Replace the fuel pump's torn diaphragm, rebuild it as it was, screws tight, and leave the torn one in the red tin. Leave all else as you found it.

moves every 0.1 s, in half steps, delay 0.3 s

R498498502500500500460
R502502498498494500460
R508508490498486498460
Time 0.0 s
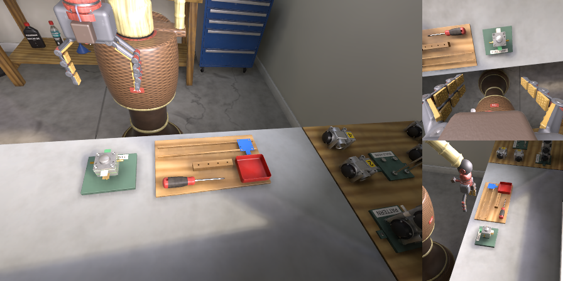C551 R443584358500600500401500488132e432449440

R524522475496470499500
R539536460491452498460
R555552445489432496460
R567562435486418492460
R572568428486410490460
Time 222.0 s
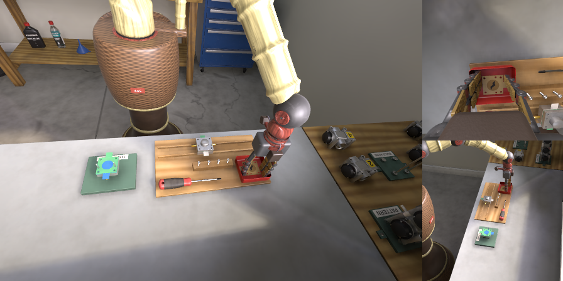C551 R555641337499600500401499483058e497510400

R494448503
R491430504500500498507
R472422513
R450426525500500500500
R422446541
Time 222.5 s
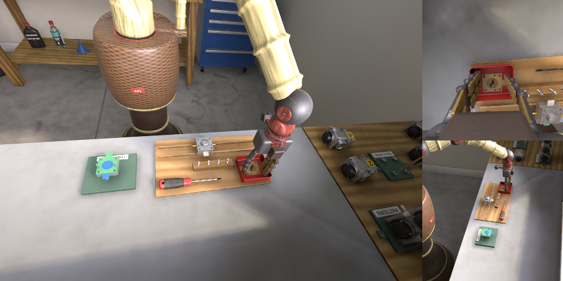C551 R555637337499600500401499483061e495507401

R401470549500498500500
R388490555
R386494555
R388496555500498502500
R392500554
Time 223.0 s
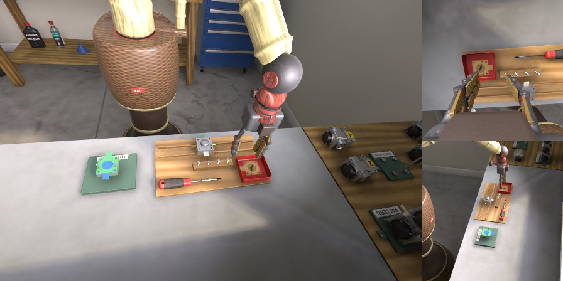C551 R541623344500600499401500483068e485488407

R415514544
R444530529
R474534513
R491530504
R498514500
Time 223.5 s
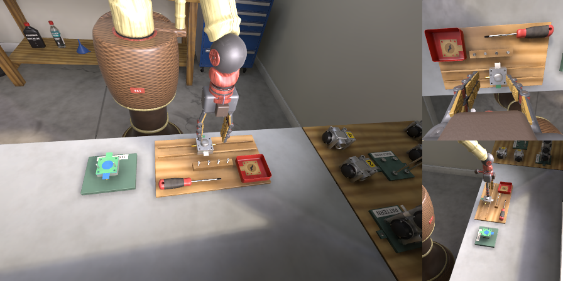C551 R514623357501600499402501482068e471475414

hold
hold
hold
R498504502
R498514502500498500500
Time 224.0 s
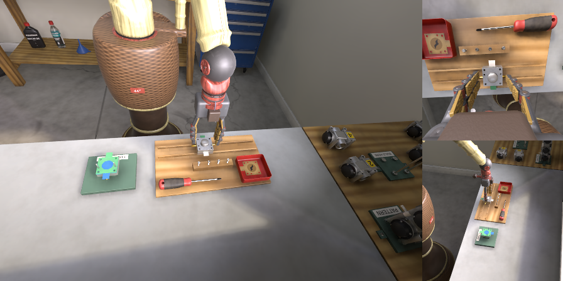C551 R511630359500600500402500482068e472478412

R498526502
R498528502
R498524502
R496516503
hold
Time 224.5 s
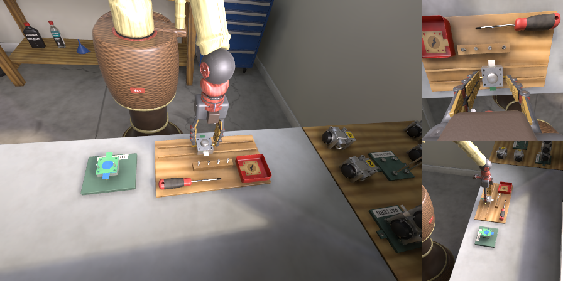C551 R511633359500600500402500481068e473480411

hold
hold
R498496502500500500477
hold
hold
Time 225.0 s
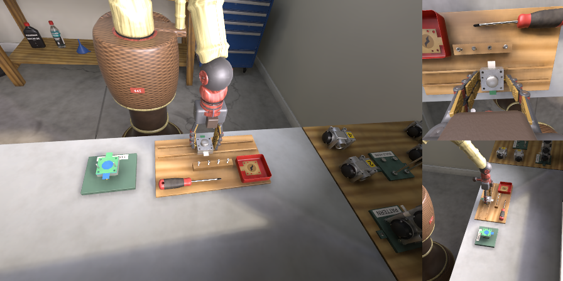C551 R511637359500600500402500481068e474482409

hold
hold
hold
hold
hold
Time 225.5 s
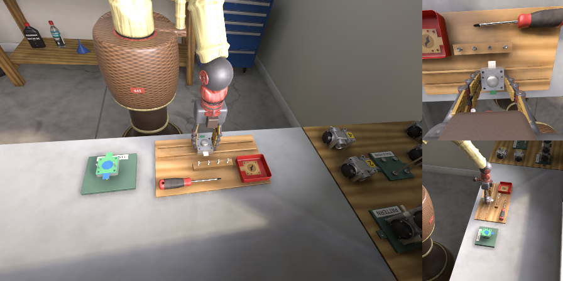C551 R511637359500600500402500481056e474482409

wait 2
R498486500
R498474500
R498454500
R496438503
R492416499
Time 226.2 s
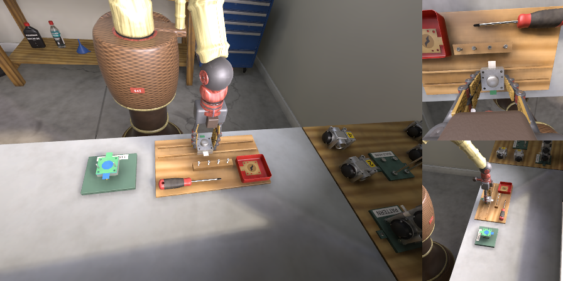C551 R511637359500600500402499481055e474482410

R481406495
R450422481
R417454468
R397480458
R392490455
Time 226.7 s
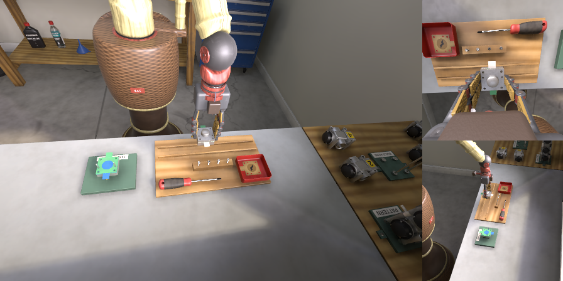C551 R509620358500600499402500481055e468472416

R388496457
R388496457
R388496457
R388494457
R388496457
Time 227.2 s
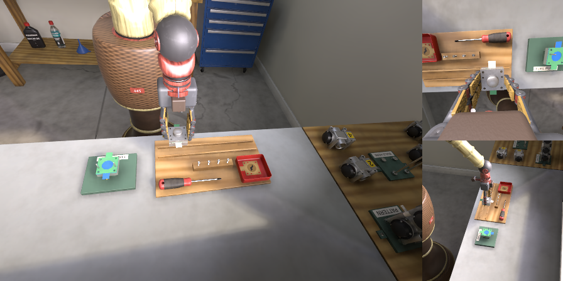C551 R485615348501600500402501481055e455468414

R388496455
R388496455
R390498457
R410510466
R434522475
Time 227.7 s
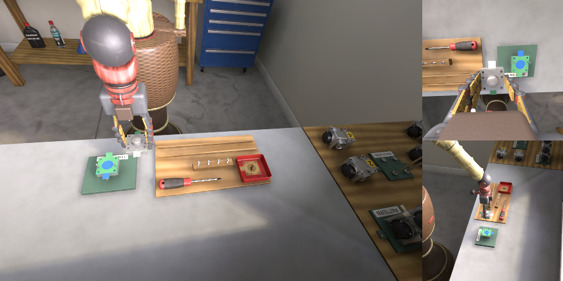C551 R458615337501600500402501481055e441469408

R465528488
R487524496
R500512502
R503502504500498500500
hold
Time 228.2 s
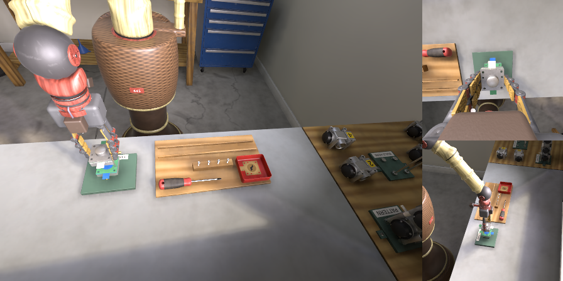C551 R438618329500600500402501481055e432474402

R498496500
hold
Re500498488
hold
hold
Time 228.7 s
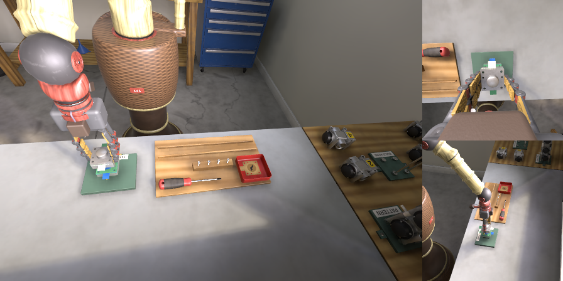C551 R438621329500600500402500480055e432475401

R499502504
R499510504500502500500
R498516502
R498518502
R498518502
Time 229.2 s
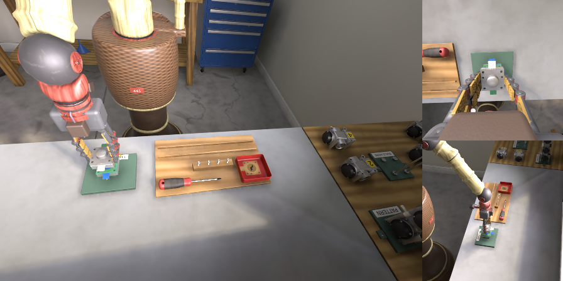C551 R438621329500600500402500480055e432474400

R498514502
R498512502
R498508502
R498504502
hold
